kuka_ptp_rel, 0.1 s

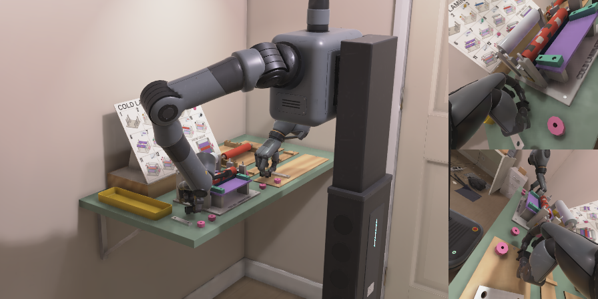R joints 40 79 -101 99 -14 23 50, 367 -255 24, 1 6 -100, 18 98 6, 5, tips 16 31 107, 25 60 109, 6 44 64, -13 42 57. L joints 51 66 -117 112 -31 -37 117, 390 157 21, 4 -2 -100, -90 43 -5, 5, tips 17 -31 107, 25 -60 109, 6 -45 64, -13 -42 57. Torso joints 759. Base. Camera -740 1518 799, 56 -77 -31, -80 -59 0

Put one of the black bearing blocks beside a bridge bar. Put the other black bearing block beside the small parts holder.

R: PTP_REL {A1 -0.06, A2 -0.08, A3 0.03, A4 -0.11, A5 0.06, A6 0.03, A7 -0.07}
R: GRIP(0.0)
L: PTP_REL {A1 0.05, A2 -0.04, A3 -0.02, A4 0.02, A5 0.11, A6 -0.04, A7 -0.07}
L: GRIP(0.0)
